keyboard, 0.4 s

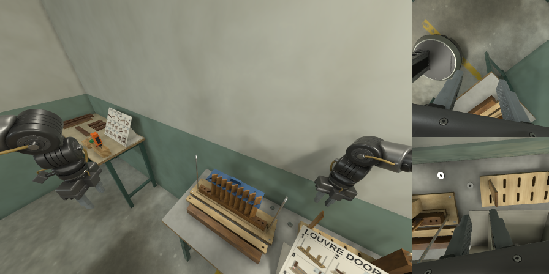R 502 563 333, -1 100 0, 91 1 -42, 28. L -392 450 282, 0 100 0, -2 0 100, 52. Base. Camera 835, 0 56 83, 100 0 0

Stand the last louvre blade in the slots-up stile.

R> d21 f28 s8 e6
